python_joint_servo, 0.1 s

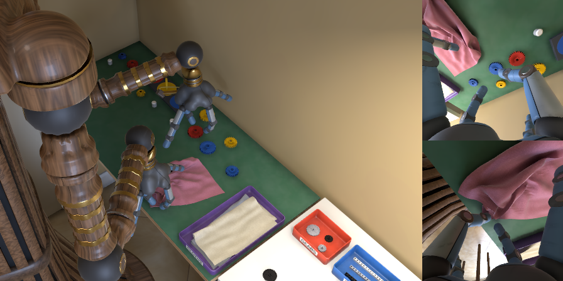R joints -82 -17 23 106 -2 -94 113, 326 -16 806, 9 -13 -99, 58 -80 16, 17, tips 0 -19 179, 145 0 158, 0 18 179, -145 0 159. L joints 60 -2 -65 107 5 -101 -62, 543 158 907, 7 -12 -99, -36 92 -14, 44, tips 0 32 179, 146 0 158, 0 -32 179, -146 0 157. Torso joints 583. Base. Camera 21 -1018 2297, 29 59 -75, 91 -41 3
right.servo_j([-1.430, -0.291, 0.408, 1.851, -0.035, -1.643, 1.975])
right.gripper.move(0.017)
right.move_thumb(0.000, -0.019, 0.179)
right.move_index(0.145, 0.000, 0.158)
right.move_middle(0.000, 0.018, 0.179)
right.move_ring(-0.145, 0.000, 0.159)
left.servo_j([1.044, -0.031, -1.129, 1.864, 0.092, -1.768, -1.087])
left.gripper.move(0.044)
left.move_thumb(0.000, 0.032, 0.179)
left.move_index(0.146, 0.000, 0.158)
left.move_middle(0.000, -0.032, 0.179)
left.move_ring(-0.146, 0.000, 0.157)
torso.move(0.583)
base.move(0.000, 0.000, 0.000)

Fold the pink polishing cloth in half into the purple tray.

right.servo_j([-1.430, -0.291, 0.407, 1.848, -0.035, -1.640, 1.975])
right.move_index(0.146, 0.000, 0.158)
right.move_ring(-0.146, 0.000, 0.158)
left.move_middle(0.000, -0.031, 0.179)
left.move_ring(-0.145, 0.000, 0.158)
